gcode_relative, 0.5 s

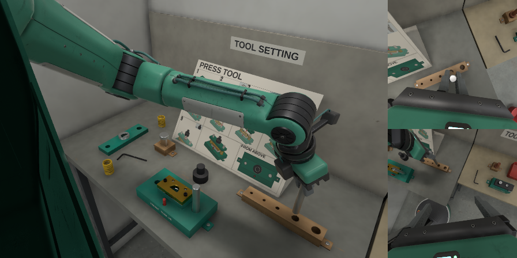R 453 -155 299, 29 31 -91, 73 -69 0, 110. L 573 89 136, 38 -13 -92, -30 -95 1, 15. Base. Camera 150 -91 555, 47 68 -56, 82 -57 0

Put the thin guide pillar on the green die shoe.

T1 G91 G1 X-0.3 Y0.2 Z0.2
T2 G91 G1 X-57.9 Y75.9 Z44.7 A0.4 B0.0 C11.0 S0.4
